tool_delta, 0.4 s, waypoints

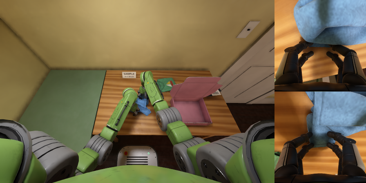R 63 777 447, 0 100 0, -100 0 0, 37, tips 18 -27 146, 18 26 146, -18 27 147, -18 -27 147. L -45 779 311, 0 100 0, 92 0 -40, 38, tips 18 27 146, 18 -27 147, -18 -27 147, -18 27 147. Base. Head 0 57. Camera 798, 0 84 54, 100 0 0

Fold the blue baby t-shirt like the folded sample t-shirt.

R501500502500500500501t500500500i500501501m500500500r500500500 L501500502500500500499t500500499i500500500m500500500r500500500 B500500500 E500500
